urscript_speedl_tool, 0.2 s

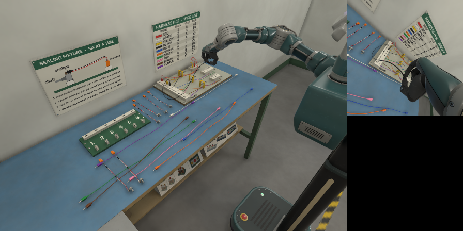R 184 519 1014, 18 97 17, -60 -3 80, 0, tips 18 37 106, 19 56 108, 7 45 62, -10 43 56, -22 42 51. Base. Camera 1608, -1 65 76, 100 1 0

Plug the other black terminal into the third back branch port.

speedl(in_tool([-0.058, -0.023, -0.211, 0.22, 0.93, 0.45]), a=5)
rq_move(255)
set_thumb([0.000, 0.000, 0.000])
set_index([0.000, 0.000, 0.000])
set_middle([0.000, 0.000, 0.003])
set_ring([0.000, 0.000, 0.000])
set_little([0.000, 0.000, 0.000])
set_base([0.000, 0.000, 0.00])
